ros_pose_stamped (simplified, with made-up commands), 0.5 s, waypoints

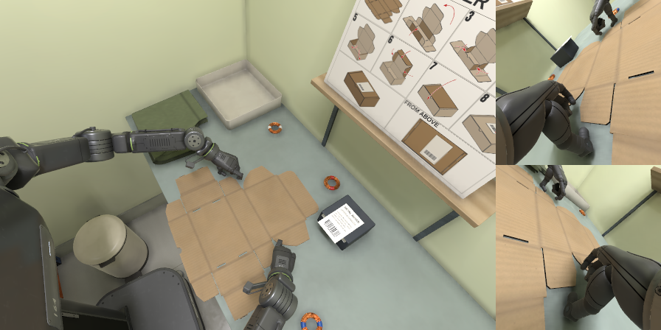R 578 -113 803, 14 16 -98, 62 75 21, 28, tips 13 12 90, 13 67 92, 5 37 62, -8 34 55, -18 33 51. L 576 211 803, 13 -16 -98, -63 74 -21, 28, tips 12 -12 90, 13 -67 91, 5 -37 62, -8 -34 56, -18 -33 50. Base. Camera 418 -267 1650, 23 49 -84, 89 -45 -2
right_pose: {position: {x: 0.5776, y: -0.1133, z: 0.8031}, orientation: {x: 0.336, y: 0.936, z: 0.098, w: 0.037}}
right_gripper: {position: 0.0276}
right_thumb: {thumb_x: 0.0125, thumb_y: 0.0118, thumb_z: 0.0904}
right_index: {index_x: 0.0133, index_y: 0.0674, index_z: 0.0916}
right_middle: {middle_x: 0.0051, middle_y: 0.0366, middle_z: 0.0624}
right_ring: {ring_x: -0.0083, ring_y: 0.0335, ring_z: 0.0553}
right_little: {little_x: -0.0179, little_y: 0.0331, little_z: 0.0505}
left_pose: {position: {x: 0.5755, y: 0.2111, z: 0.8030}, orientation: {x: -0.344, y: 0.933, z: -0.098, w: 0.035}}
left_gripper: {position: 0.0280}
left_thumb: {thumb_x: 0.0122, thumb_y: -0.0116, thumb_z: 0.0902}
left_index: {index_x: 0.0130, index_y: -0.0675, index_z: 0.0910}
left_middle: {middle_x: 0.0050, middle_y: -0.0368, middle_z: 0.0624}
left_ring: {ring_x: -0.0081, ring_y: -0.0339, ring_z: 0.0560}
left_little: {little_x: -0.0180, little_y: -0.0331, little_z: 0.0500}
base: {forward: 0.0000, left: 0.0000, turn_left: 0.000}

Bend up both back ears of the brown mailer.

right_pose: {position: {x: 0.5776, y: -0.1088, z: 0.8011}, orientation: {x: 0.336, y: 0.936, z: 0.096, w: 0.037}}
right_gripper: {position: 0.0281}
right_thumb: {thumb_x: 0.0131, thumb_y: 0.0114, thumb_z: 0.0904}
right_index: {index_x: 0.0133, index_y: 0.0676, index_z: 0.0916}
right_middle: {middle_x: 0.0051, middle_y: 0.0369, middle_z: 0.0619}
right_ring: {ring_x: -0.0087, ring_y: 0.0337, ring_z: 0.0560}
right_little: {little_x: -0.0177, little_y: 0.0331, little_z: 0.0506}
left_pose: {position: {x: 0.5764, y: 0.2039, z: 0.8010}, orientation: {x: -0.344, y: 0.933, z: -0.098, w: 0.034}}
left_gripper: {position: 0.0287}
left_thumb: {thumb_x: 0.0132, thumb_y: -0.0105, thumb_z: 0.0902}
left_index: {index_x: 0.0136, index_y: -0.0679, index_z: 0.0911}
left_middle: {middle_x: 0.0049, middle_y: -0.0368, middle_z: 0.0617}
left_ring: {ring_x: -0.0082, ring_y: -0.0340, ring_z: 0.0552}
left_little: {little_x: -0.0181, little_y: -0.0331, little_z: 0.0503}
base: {forward: 0.0000, left: 0.0001, turn_left: 0.000}
